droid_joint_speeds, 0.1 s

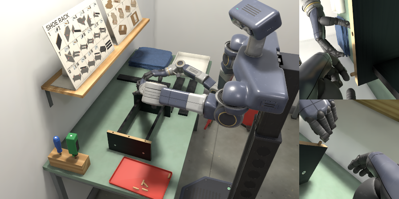R joints 62 25 -36 72 83 -62 -70, 564 -331 114, 46 36 -81, 75 33 57, 80, tips 15 -1 124, 21 94 125, 4 95 125, -13 95 122, -28 96 107. L joints -7 87 -127 59 -27 -6 68, 608 -190 153, 80 -20 -57, 28 96 5, 7, tips 18 -31 107, 18 -63 108, 7 -43 74, -10 -40 66, -21 -39 60. Torso joints 640. Base. Camera 153 1005 1093, 23 -75 -62, -96 -30 0

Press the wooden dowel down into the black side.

[0.00, 0.00, 0.00, 0.00, 0.00, 0.00, 0.00, 0.16, 0.000, 0.000, 0.000, 0.000, 0.000, 0.000, 0.000, 0.000, 0.000, 0.000, 0.000, 0.000, 0.000, 0.000, 0.000, 0.00, 0.00, 0.00, 0.00, 0.00, 0.00, 0.00, 0.93, 0.000, 0.000, 0.000, 0.000, 0.000, 0.000, 0.000, 0.000, 0.000, 0.000, 0.000, 0.000, 0.000, 0.000, 0.000, 0.000, 0.000, 0.000, 0.00]
